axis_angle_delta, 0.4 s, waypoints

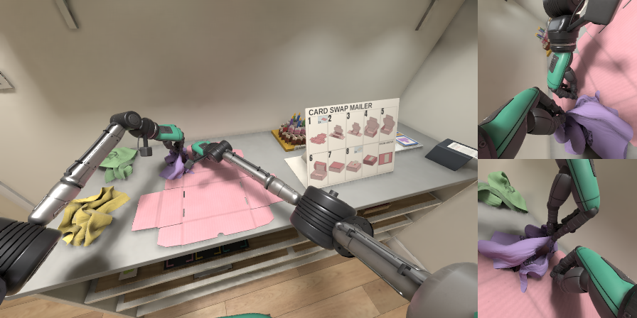R 690 107 17, 29 19 -94, 79 51 35, 0, tips 14 51 121, 22 53 126, 5 52 124, -12 51 122, -28 53 109. L 687 182 86, 35 11 -93, -41 91 -5, 0, tips 21 -45 123, 23 -57 128, 5 -39 120, -13 -47 122, -27 -49 109. Base. Head -6 33. Camera 149 -9 489, 75 -8 -66, -10 -99 1

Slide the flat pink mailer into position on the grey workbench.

right position: -0.6 -0.5 -3.1; rotation: -0.75 0.66 -0.08 3.3; thumb: 0.7 3.1 -2.1; index: -0.3 -2.5 -1.3; middle: 0.0 -1.0 -0.6; ring: 0.0 0.0 0.0; little: 0.1 0.1 0.0
left position: 1.4 0.3 1.8; rotation: 0.23 -0.96 0.18 2.3; thumb: 0.0 -3.7 -2.4; index: -0.6 3.4 -1.6; middle: 0.0 0.2 -0.1; little: 0.0 0.0 0.0
base: 0.0 0.0 0.0
head: 0.1 0.0
